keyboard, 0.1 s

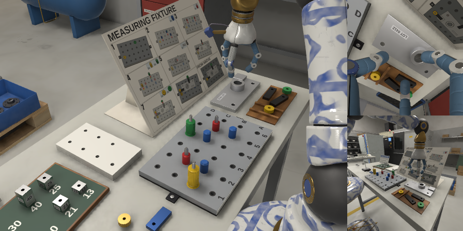R 185 486 894, -1 100 -1, 48 2 88, 58, tips 0 -37 146, 32 18 146, -32 19 146. Base. Camera 593, 0 60 80, 100 1 0

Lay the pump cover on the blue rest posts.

> d6 f6 w8 q1
